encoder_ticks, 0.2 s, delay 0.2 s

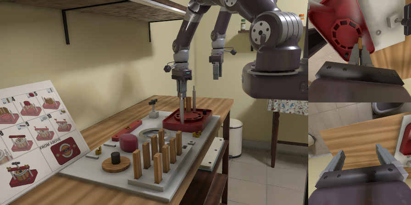R joints 43 23 21 108 0 28 -43, 323 -433 1029, 0 0 -100, 0 100 0, 94. L joints -39 46 15 80 0 39 -87, 429 -105 985, 0 0 -100, 81 -59 0, 11. Torso joints 815. Base. Camera 80 936 1222, 42 -88 -24, -91 -42 -5
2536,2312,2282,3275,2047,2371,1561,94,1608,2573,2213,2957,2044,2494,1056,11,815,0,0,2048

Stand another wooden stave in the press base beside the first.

2536,2311,2282,3275,2047,2371,1561,94,1613,2583,2215,2951,2053,2490,1044,0,815,0,0,2048
